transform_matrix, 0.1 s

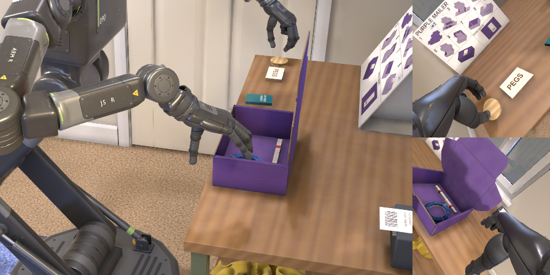R 427 -269 913, 12 6 -99, 90 42 14, 95, tips 15 -8 124, 21 102 126, 4 102 126, -13 102 121, -28 100 105. L 436 567 823, 0 0 -100, -97 23 0, 31, tips 15 -24 125, 24 -70 126, 7 -70 126, -10 -40 66, -22 -39 59. Base. Camera 678 -1459 1662, -20 84 -50, 97 24 2
right matrix: -0.423 0.897 0.125 0.427 0.906 0.420 0.056 -0.269 -0.002 0.137 -0.991 0.913; gripper: 0.095; thumb: 0.015 -0.008 0.124; index: 0.021 0.102 0.126; middle: 0.004 0.102 0.126; ring: -0.013 0.102 0.121; little: -0.028 0.100 0.105
left matrix: -0.230 -0.973 -0.002 0.436 -0.973 0.230 -0.004 0.567 0.005 0.001 -1.000 0.823; gripper: 0.031; thumb: 0.015 -0.024 0.125; index: 0.024 -0.070 0.126; middle: 0.007 -0.070 0.126; ring: -0.010 -0.040 0.066; little: -0.022 -0.039 0.059
base: 0.000 0.000 0.000

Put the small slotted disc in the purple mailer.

right matrix: -0.423 0.898 0.124 0.427 0.906 0.419 0.056 -0.269 -0.002 0.136 -0.991 0.913; middle: 0.004 0.102 0.125; ring: -0.012 0.102 0.121; little: -0.028 0.101 0.105
left matrix: -0.230 -0.973 -0.003 0.437 -0.973 0.230 -0.003 0.567 0.004 0.002 -1.000 0.815; gripper: 0.037; thumb: 0.015 -0.019 0.125; index: 0.024 -0.075 0.126; middle: 0.006 -0.075 0.126; little: -0.021 -0.039 0.059
